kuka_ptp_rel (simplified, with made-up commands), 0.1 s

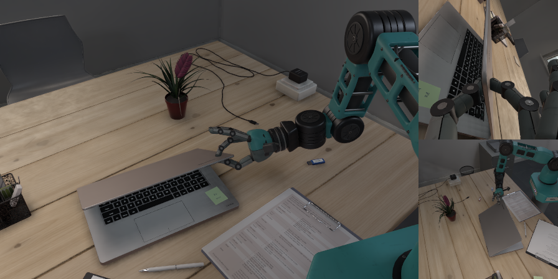R joints 9 71 110 -78 4 -61, 459 227 124, 9 97 -21, 53 14 84, 0, tips 0 -7 121, 19 68 121, 0 5 122, -19 66 121. Camera -127 442 676, 74 -23 -63, -29 -96 1

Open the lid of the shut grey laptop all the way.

GRIP(0.3)
SET_thumb({thumb_x 0.0, thumb_y -18.5, thumb_z 14.3})
SET_middle({middle_x 0.0, middle_y 24.7, middle_z 25.4})
SET_ring({ring_x 0.0, ring_y -1.1, ring_z 0.1})
